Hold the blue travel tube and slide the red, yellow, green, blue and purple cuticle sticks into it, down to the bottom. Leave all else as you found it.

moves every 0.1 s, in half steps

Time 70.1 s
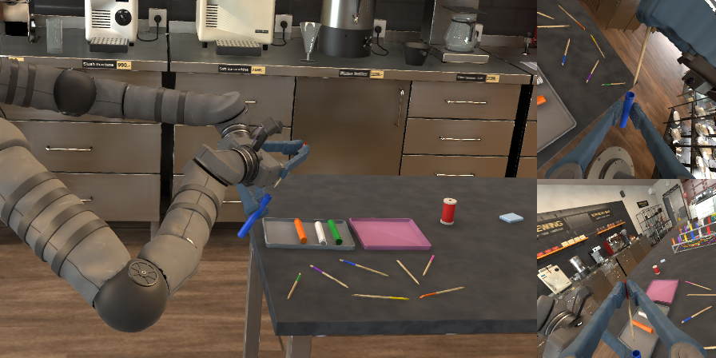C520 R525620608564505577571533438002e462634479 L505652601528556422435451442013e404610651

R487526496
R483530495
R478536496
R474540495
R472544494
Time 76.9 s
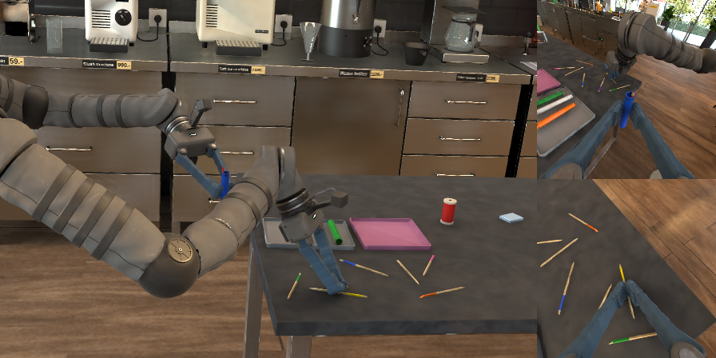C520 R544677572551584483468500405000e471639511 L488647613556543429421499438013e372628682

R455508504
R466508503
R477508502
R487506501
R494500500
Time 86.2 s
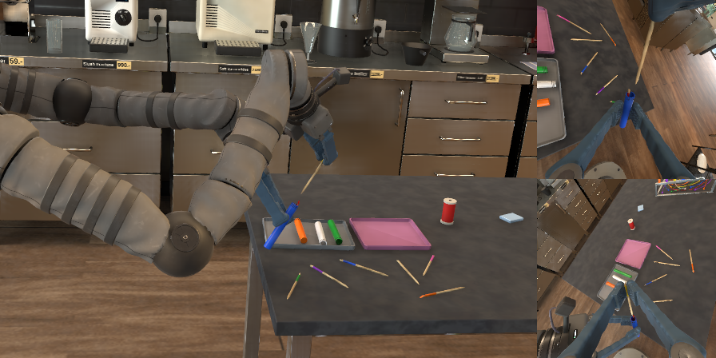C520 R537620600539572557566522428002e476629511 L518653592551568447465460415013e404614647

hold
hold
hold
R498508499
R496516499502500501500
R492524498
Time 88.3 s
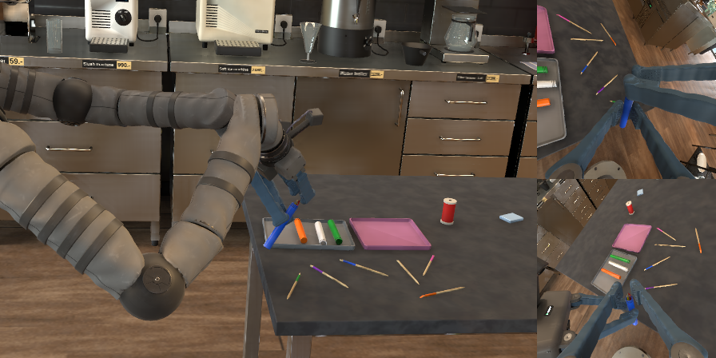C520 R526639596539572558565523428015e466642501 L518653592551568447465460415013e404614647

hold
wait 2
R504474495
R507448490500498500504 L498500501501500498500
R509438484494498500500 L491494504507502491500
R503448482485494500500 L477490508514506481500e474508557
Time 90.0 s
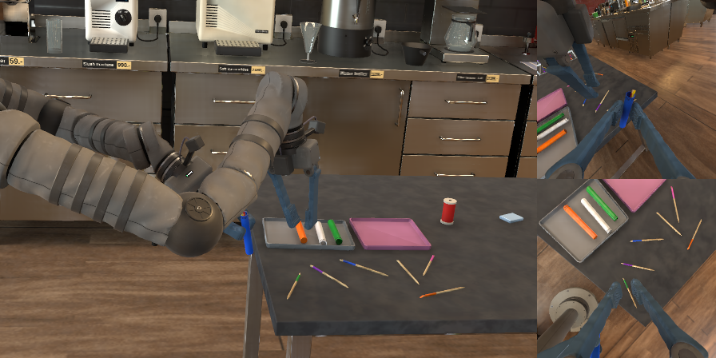C520 R527654589522598503587482454019e479623518 L502653577581545463445539427013e391631660

R495584482456476515500e504490545 L580546375535514458500
R495572480465480513500 L573544396529510462500
R495554480475486510500 L553538428522508473500
R495540482486492506500 L534532453516504481500
R495524488493496504500 L517524478509502490500
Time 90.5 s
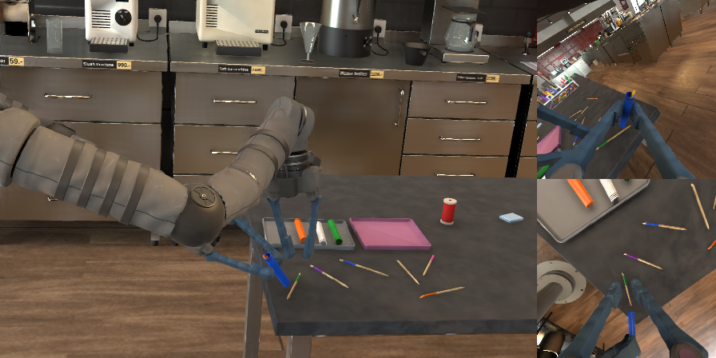C520 R526668586514597483594481470019e479622525 L515661557587532464452564441013e397637638

R498512493
hold
hold
L502500501
hold
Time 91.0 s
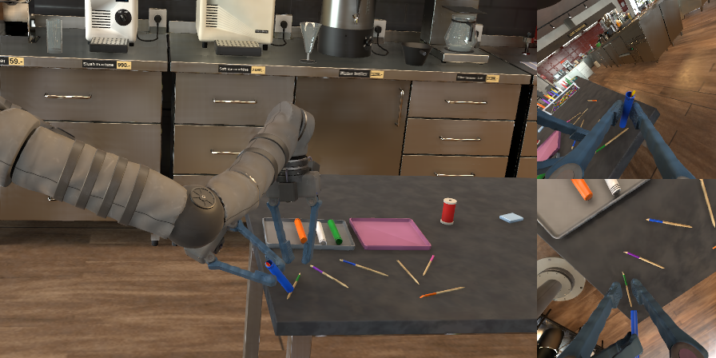C520 R526669585514597482594482471019e479623524 L516663556588531464453566442013e397638635

hold
hold
R501508498 L500506500
R501514498 L502510501
R503524497 L502514501500498500500
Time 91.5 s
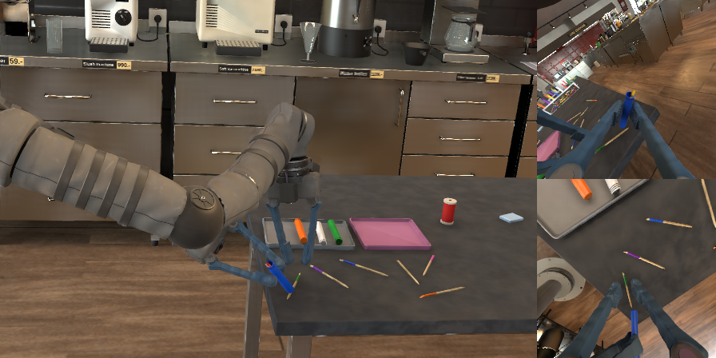C520 R526670584513597482594482471019e479623524 L516663556588531464453566442013e397638635

R503526497 L502516501
R505528497 L500514500
R503526497 L500512500
R503522497 L500510500
R502516499 L499508502
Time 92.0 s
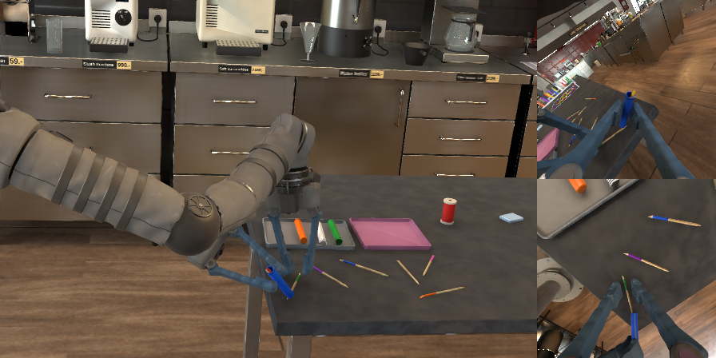C520 R527675584513597482594482471019e477626524 L516666556588531465453566441013e396640634

L499508502
R500506500500500500481
hold
hold
hold
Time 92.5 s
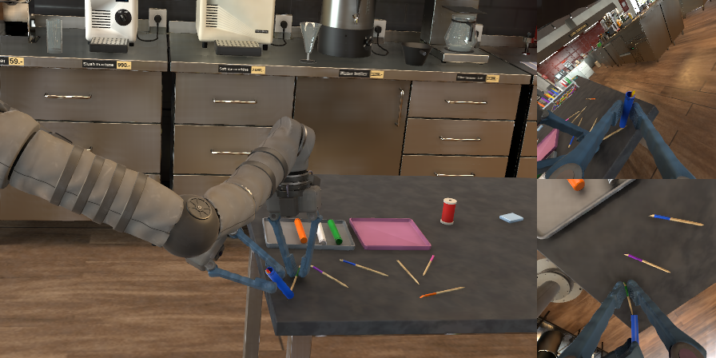C520 R527676584513597482594482471003e477627524 L516666556588531465454567442013e396641633

hold
hold
L499504502
L499494498
R501498502 L499482496
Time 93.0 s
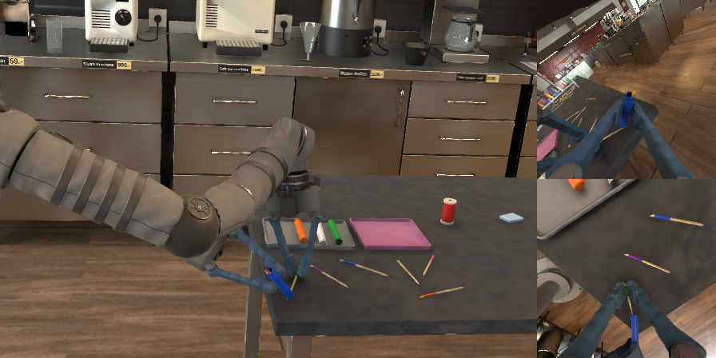C520 R527676584513597482594482471002e477627524 L516666556588531465454567442013e396641634

R502486515 L498474493
R505470528 L500472494498500501500
R507442543505500497500 L501470502488498505500e509482513
R506416552512500495500 L504466514475498510500
R505390549525500492500 L510460524456494517500
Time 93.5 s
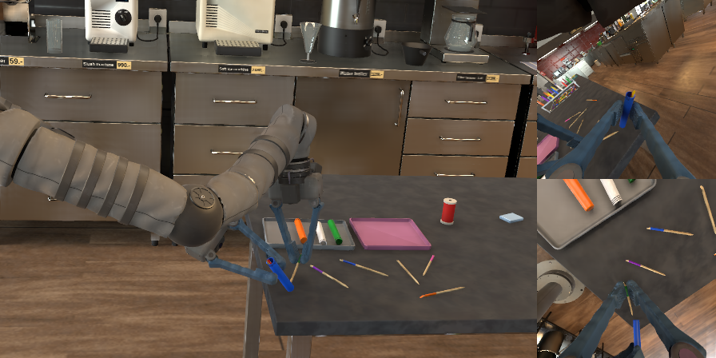C520 R528669589514598484594481471002e478623529 L516661556588531464453562438013e397638635

R501374540534500491500 L512458530442492521500
R499370525541500488500 L516462533432490527500
R497376512544500490500 L517468536427488530500
R498386508547500488500e503494437 L519476536427486532500
R500394506547500488500e498504441 L519482536428486534500
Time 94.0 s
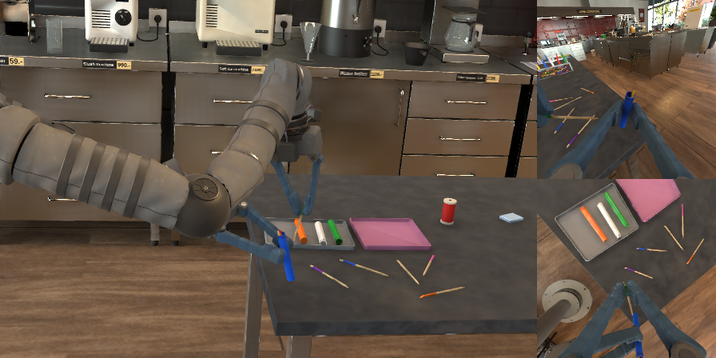C520 R527645595522597509592482466002e481617520 L519654562585529457450522416013e396637640

R504400507549500489500e494512448 L519490534430486536500
R507406510549498489500e492518454 L519498536431486539500
R512416510549500487500 L519504534432486541500
R514428508549500487500 L520510533436486544500
R514446496546500486500 L517510528445488541500
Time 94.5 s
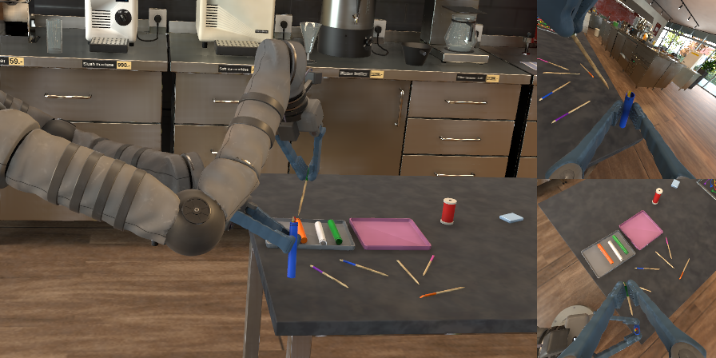C520 R529628596529587540591487461002e479621511 L523654569582530451460469414013e397635642

R511462482541500488500 L515510521455490533500
R503478474529500492500 L509508513473494522500
R497490472518500495500
R496496478 L501502502495500505500
R497500487
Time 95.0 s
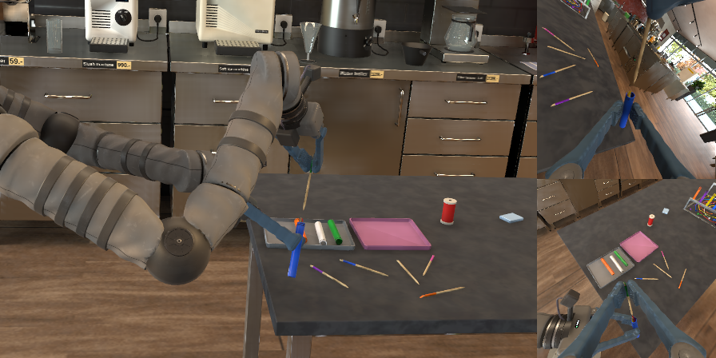C520 R530623592534576555591490459002e475627502 L525655572580532449470447421013e398632643

hold
hold
hold
R501506496502500501500
R502514492501502502500
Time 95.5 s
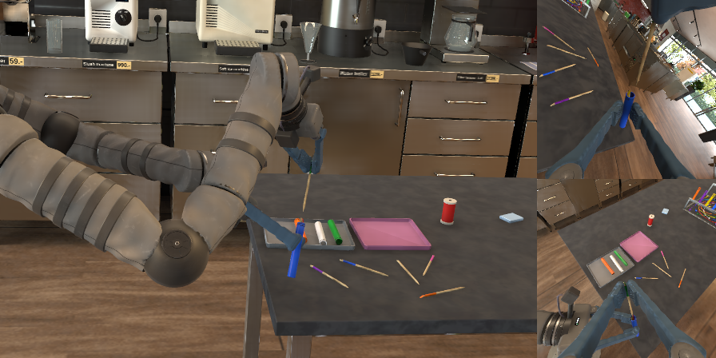C520 R529623592534576556591490459002e475628501 L525655572579532448470446421013e398632643

R499522487
R498526485
R495532482e483524481
R493536479e479528480
R492542475
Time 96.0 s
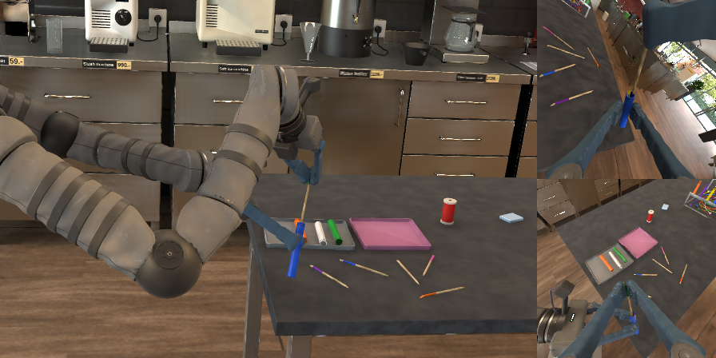C520 R529628589534576556590491458002e472631497 L525655572579532448470446421013e398632643

R491544473
R492548471
R490550470
R492548471
R493544473500500500510
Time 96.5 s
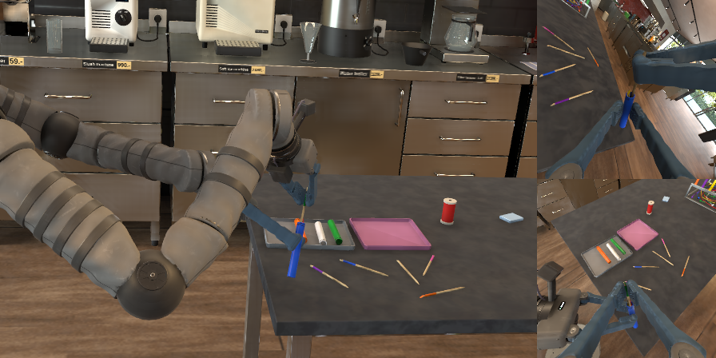C520 R527637583534576556590491458002e467636491 L525655572579532448470446421013e398632643

R495530482500500500509
hold
hold
hold
hold
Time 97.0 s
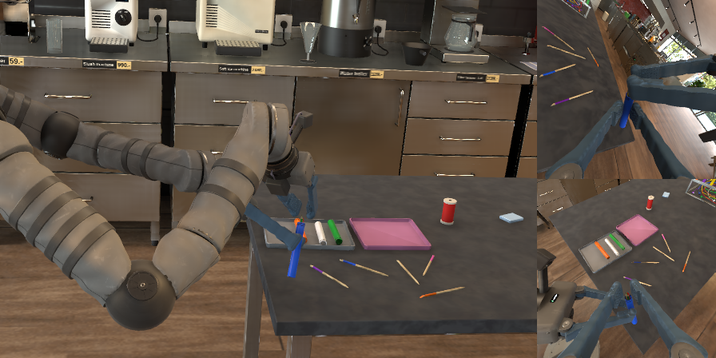C520 R527641581534576556590491458015e464638488 L525655572579532448470446421013e398632643

hold
hold
R499472502e511488505
R497448503e521472508
R496438501499508504500 L497500503
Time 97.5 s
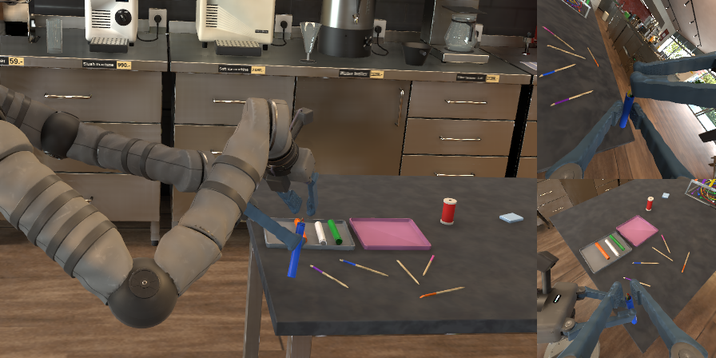C520 R527638581534576556590491458015e466637489 L525655572579532448470446421013e398632643

R497446497497516510500 L492500506
R501466496495532517500 L484498512
R505484497493546525500 L477498516
R510504501491560531500 L469496522
R516518500491572533485 L460494530
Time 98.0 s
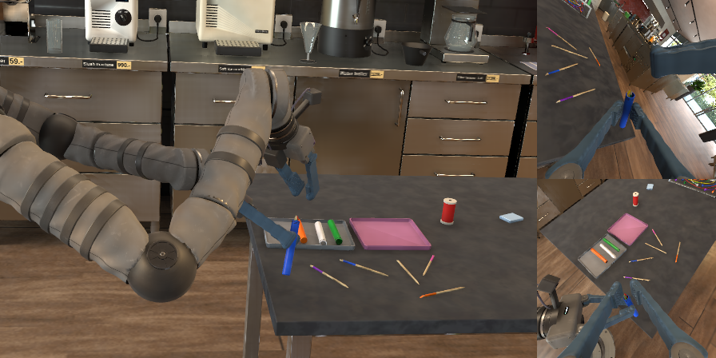C520 R527632581535581548582498443015e472627491 L522655573579532448470447421013e396634646

R522530504491578531500e533464553 L454492533
R526540505490582528500 L448492537
R527550508491584525500 L446492537
R528556510490586520500 L446490539
R528562510490586514500 L446492539
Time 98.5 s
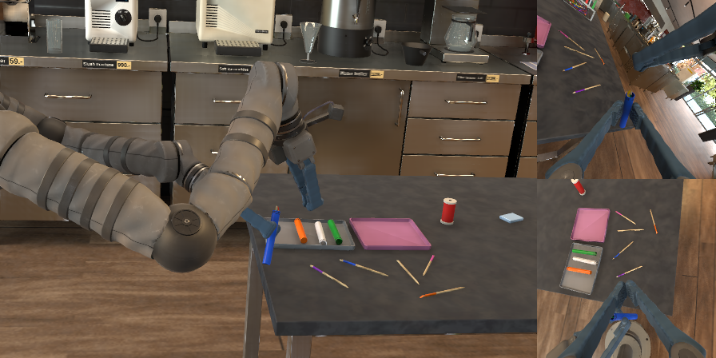C520 R532640582536591521537507407000e478621502 L512653581580532449471447421013e388639656

R530564512491588510500 L446492539
R530568511490588506500 L446492539
R530570511489588501500e506500589 L446492539
R530574511488588497500 L446492539
R528574512490588493500 L448492539
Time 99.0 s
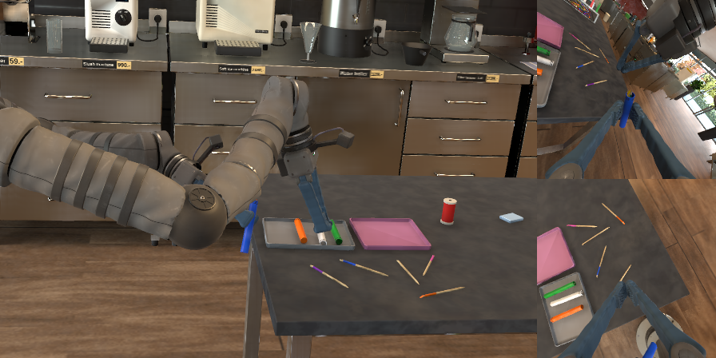C520 R537653584536593493478500402000e480620518 L501652588579532449470447421013e379642665

R528576512489586489500 L450494538e456500548
R526574511490584485500 L453494535e459498545
R520568510488576482500 L459494528e465498536
R517558507490566483500 L467496522e472498527
R511546505494546486500 L477496514
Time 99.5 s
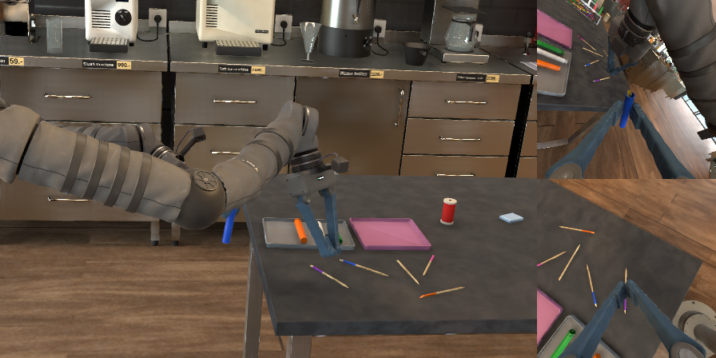C520 R542667586532589467431498428000e478620537 L492650595579532448470446421013e371643672

R507536504496530491500 L487498511
R504522501
hold
hold
R500502500
